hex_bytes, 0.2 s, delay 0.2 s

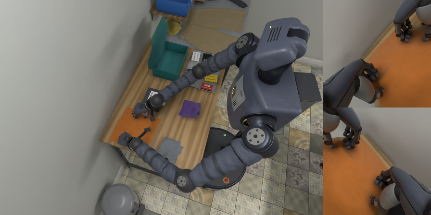R -144 1202 558, 0 100 0, -100 0 5, 32, tips 15 25 124, 21 72 125, 4 72 125, -12 69 122, -28 71 109. L -210 1203 395, -1 100 1, 77 1 -64, 28, tips 16 -28 123, 21 -71 125, 4 -71 125, -12 -68 121, -27 -70 109. Base. Camera 1217, -1 89 46, 100 1 0

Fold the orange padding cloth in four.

80180680D800800800F8C81390D7A880076A7DA80079C7E58007E8800800800800800800800800800800F3C8186FD7B47FF8937D98008577E680080C8007FF814800800800800
